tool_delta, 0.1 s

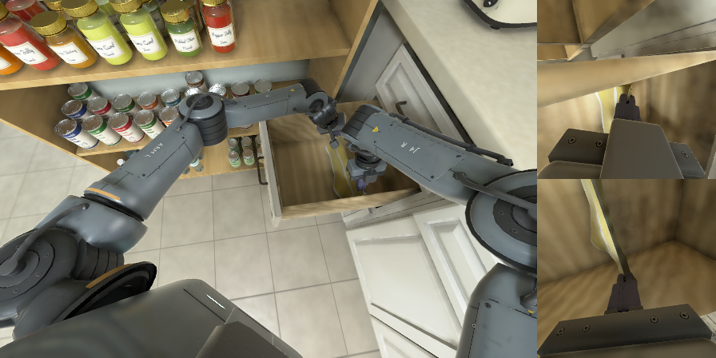R 316 583 201, 25 93 -28, 97 -22 11, 2. L 281 602 436, 57 79 21, 82 -55 -16, 2. Base. Head 31 69. Camera 1184, 0 93 36, 100 0 0

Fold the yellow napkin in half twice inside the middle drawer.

R506487521503500499498 L493482513503499500498 B500500500
